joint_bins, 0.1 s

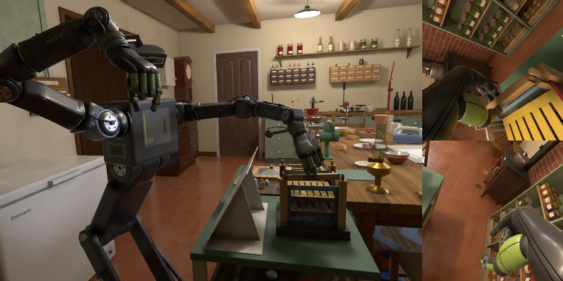R joints 10 116 26 110 111 -79 30, 376 -359 487, 0 0 -100, 100 0 0, 22, tips 15 21 124, 15 72 125, 6 43 74, -10 40 66, -21 39 60. L joints 95 24 -101 59 109 -44 -47, 675 101 222, 32 12 -94, -34 94 1, 12, tips 15 -34 125, 24 -60 126, 6 -61 125, -10 -41 65, -21 -39 58. Torso joints 439. Base. Camera 846 -871 514, -49 85 -17, 87 49 -4

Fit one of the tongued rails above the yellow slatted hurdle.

128 128 128 128 128 128 128 57 128 128 128 128 128 128 128 128 128 128 128 128 128 128 128 127 128 128 128 128 129 128 24 128 128 128 128 128 128 128 128 128 128 128 128 128 128 128 128 128 128 128
